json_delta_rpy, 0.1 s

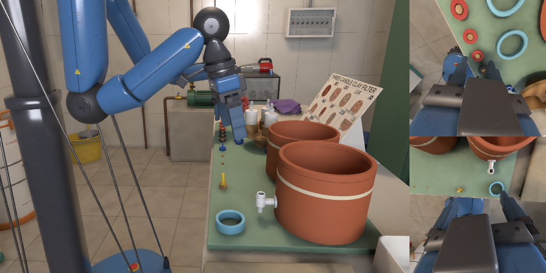R 354 -301 1027, 22 -4 -97, -10 -99 2, 94. L 542 283 874, 0 0 -100, 64 -76 0, 44. Base. Camera 117 -882 1223, 26 91 -33, 96 -28 -1

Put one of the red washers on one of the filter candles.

{"left": {"position": {"x": 0.0, "y": 0.0, "z": -3.0}}}
